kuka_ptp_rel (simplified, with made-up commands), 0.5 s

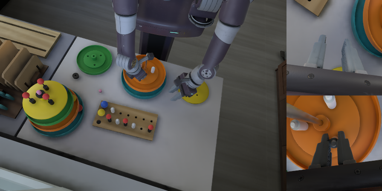R joints -12 34 27 100 32 40 26, 347 -50 104, -32 28 -90, 68 74 -1, 16. L joints 2 25 33 102 65 27 46, 436 114 122, 14 -40 -91, -94 -33 0, 32. Torso joints 709. Base. Camera 837 -24 887, -44 0 -90, -16 98 8

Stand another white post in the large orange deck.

R: PTP_REL {A1 0.02, A2 0.05, A3 0.11, A4 0.05, A5 0.00, A6 -0.09, A7 -0.06}
R: GRIP(28.5)
L: PTP_REL {A1 0.00, A2 -0.09, A3 0.09, A4 0.04, A5 0.11, A6 -0.03, A7 -0.12}
